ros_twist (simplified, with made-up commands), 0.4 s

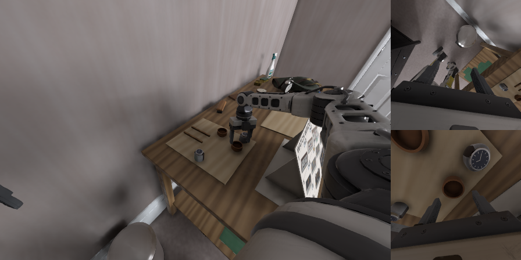R 392 -527 857, -15 8 -98, -49 -87 0, 75. L 345 164 1086, 0 0 -100, 64 -76 0, 75. Base. Head -36 38. Camera 110 -51 1318, 64 -46 -61, -59 -81 0

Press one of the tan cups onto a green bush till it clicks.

right_twist: {linear: {x: 0.014, y: 0.000, z: -0.033}, angular: {x: 0.02, y: -0.01, z: 0.00}}
right_gripper: {position: 0.075}
left_twist: {linear: {x: 0.000, y: 0.000, z: 0.000}, angular: {x: 0.00, y: 0.00, z: 0.00}}
left_gripper: {position: 0.075}
cmd_vel: {linear: {x: 0.000, y: 0.000}, angular: {z: 0.000}}
head: {pan: 0.00, tilt: 0.00}
